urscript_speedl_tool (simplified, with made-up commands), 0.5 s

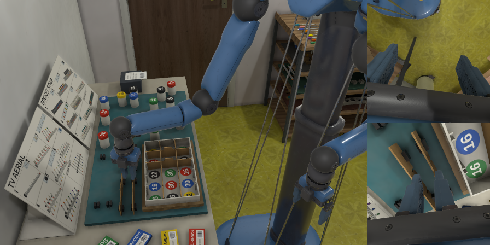R -231 940 887, 0 100 0, 98 0 -21, 21. L 376 925 704, 0 100 0, 54 0 -84, 94. Base. Camera 1042, -2 62 78, 100 3 0

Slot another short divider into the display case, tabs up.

right: speedl(in_tool([-0.062, -0.053, -0.001, -0.02, -0.01, -0.57]), a=5)
right: rq_move(197)
left: speedl(in_tool([0.000, 0.000, 0.000, 0.00, 0.00, 0.00]), a=5)
left: rq_move(0)
set_base([0.000, 0.000, 0.000])
